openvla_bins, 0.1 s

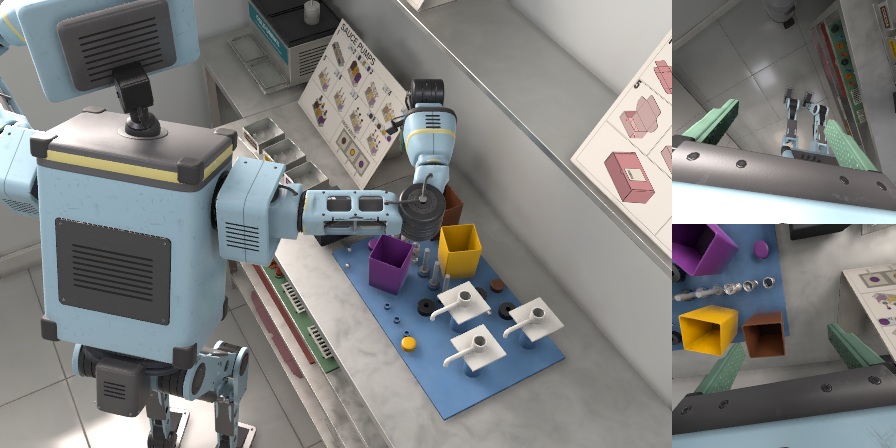R 202 -156 1902, -2 66 75, -54 -64 54, 106. L -576 -359 1839, -1 65 76, 97 18 -14, 110. Base. Camera 1578, 1 -65 -76

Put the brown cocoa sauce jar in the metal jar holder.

141 139 135 127 133 133 246 128 128 128 128 128 128 255 128 128 128
